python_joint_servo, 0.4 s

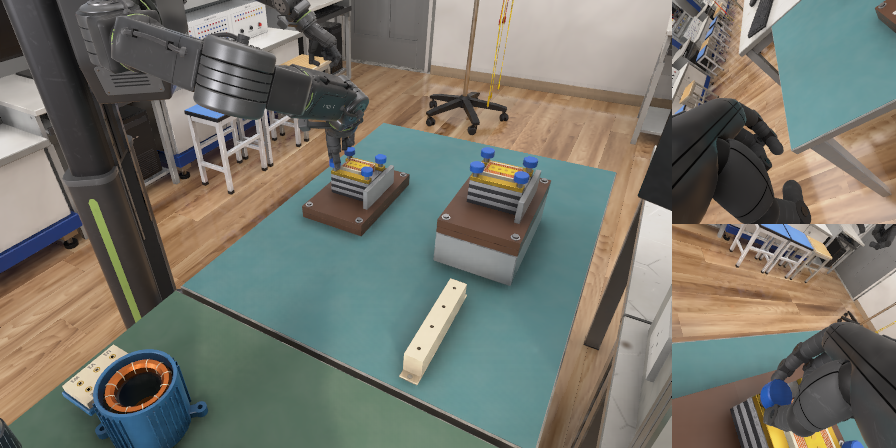R joints 90 52 -115 108 114 -38 -53, 435 -133 109, -1 0 -100, 0 100 0, 9, tips 9 24 105, 18 54 105, 5 38 59, -8 34 53, -17 33 48. L joints 102 82 -115 125 65 -44 30, 453 289 181, 0 0 -100, -93 38 0, 16, tips 14 -20 90, 14 -59 92, 5 -36 62, -8 -34 55, -18 -33 50. Torso joints 740. Base. Camera 354 -1074 617, 7 81 -58, 99 -11 -3
right.servo_j([1.575, 0.913, -2.012, 1.883, 1.985, -0.667, -0.921])
right.gripper.move(0.009)
right.move_thumb(0.009, 0.024, 0.105)
right.move_index(0.018, 0.054, 0.105)
right.move_middle(0.005, 0.038, 0.059)
right.move_ring(-0.008, 0.034, 0.053)
right.move_little(-0.017, 0.033, 0.048)
left.servo_j([1.782, 1.437, -2.015, 2.187, 1.136, -0.771, 0.531])
left.gripper.move(0.016)
left.move_thumb(0.014, -0.020, 0.090)
left.move_index(0.014, -0.059, 0.092)
left.move_middle(0.005, -0.036, 0.062)
left.move_ring(-0.008, -0.034, 0.055)
left.move_little(-0.018, -0.033, 0.050)
torso.move(0.740)
base.move(0.000, 0.000, 0.000)

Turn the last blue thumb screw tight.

right.servo_j([1.576, 0.915, -2.014, 1.887, 1.983, -0.667, -0.918])
right.gripper.move(0.012)
right.move_thumb(0.014, 0.022, 0.104)
right.move_index(0.012, 0.059, 0.105)
right.move_middle(0.005, 0.038, 0.058)
left.servo_j([1.783, 1.439, -2.015, 2.189, 1.135, -0.772, 0.532])
left.gripper.move(0.015)
left.move_thumb(0.014, -0.019, 0.090)
left.move_middle(0.006, -0.036, 0.062)
left.move_little(-0.018, -0.033, 0.049)
